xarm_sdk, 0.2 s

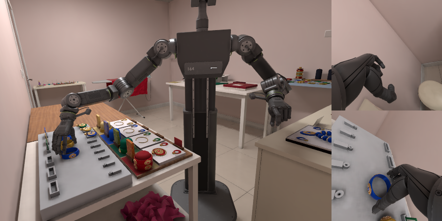R 450 -592 37, 0 0 -100, 100 7 0, 81, tips 13 -10 103, 18 89 104, 3 90 105, -11 90 102, -24 88 86. L 454 230 124, 37 -6 -93, -91 16 -37, 32, tips 13 -9 91, 13 -70 92, 6 -37 62, -8 -34 55, -18 -33 49. Base. Camera 1123 -86 378, -96 -12 -27, -11 99 -5
right.set_servo_cartesian([450.3, -592.2, 36.6, -179.8, 0.1, 94.0])
right.set_gripper_position(850)
right.move_thumb(12.6, -10.4, 103.3)
right.move_index(17.7, 89.0, 104.3)
right.move_middle(3.3, 89.6, 105.3)
right.move_ring(-10.5, 89.9, 102.2)
right.move_little(-23.7, 87.9, 85.7)
left.set_servo_cartesian([453.9, 230.5, 123.9, -158.2, 0.2, -99.9])
left.set_gripper_position(333)
left.move_thumb(13.1, -9.0, 90.9)
left.move_index(13.1, -69.8, 91.7)
left.move_middle(5.6, -36.6, 62.5)
left.move_ring(-8.1, -33.6, 55.4)
left.move_little(-18.2, -32.9, 49.5)
base.move(0.0, 0.0, 0.0)

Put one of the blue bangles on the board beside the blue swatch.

right.set_servo_cartesian([456.2, -589.5, 35.6, -179.8, 0.1, 94.0])
right.move_thumb(12.5, -10.3, 103.3)
left.set_servo_cartesian([454.2, 230.6, 123.7, -158.2, 0.1, -99.9])
left.set_gripper_position(331)
left.move_thumb(13.0, -9.1, 91.4)
left.move_index(13.1, -69.9, 91.7)
left.move_middle(5.6, -36.6, 62.6)
left.move_ring(-8.2, -34.1, 55.0)
left.move_little(-18.1, -32.9, 49.5)
